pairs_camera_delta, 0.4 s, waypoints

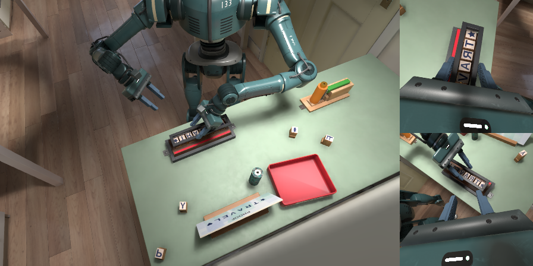R -159 -117 845, 67 56 49, -36 82 -45, 45. L -15 -12 920, -55 61 58, -38 -79 47, 55. Base. Camera 884, -7 -49 -87

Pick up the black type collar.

R: rotation rx=+0.1 ry=-0.1 rz=+0.0 | L: position x=-8 y=+2 z=-2 rotation rx=+0.3 ry=+1.0 rz=-1.2 grip=-10 | base forward=+0 left=+0 turn_left=+0.0
